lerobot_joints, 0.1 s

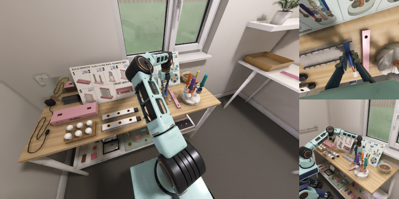R joints -11 64 -62 72 49 80 132, 559 -210 54, -16 -1 -99, 0 -100 1, 15. Torso joints 266. Base. Head -18 47. Camera -4 110 622, 65 -21 -73, -31 -95 0
{"j1.pos": -11.3, "j2.pos": 64.0, "j3.pos": -62.5, "j4.pos": 72.4, "j5.pos": 48.6, "j6.pos": 80.2, "j7.pos": 131.5, "grip.pos": 11, "t1.pos": 265.9, "forward.pos": 0.0, "left.pos": 0.0, "turn_left.pos": 0.0, "pan.pos": -18.2, "tilt.pos": 46.6}

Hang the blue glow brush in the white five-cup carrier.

{"j1.pos": -15.8, "j2.pos": 56.4, "j3.pos": -65.5, "j4.pos": 84.2, "j5.pos": 50.6, "j6.pos": 74.3, "j7.pos": 125.1, "grip.pos": 0, "t1.pos": 268.0, "forward.pos": 0.0, "left.pos": 0.1, "turn_left.pos": 0.0, "pan.pos": -18.1, "tilt.pos": 46.7}
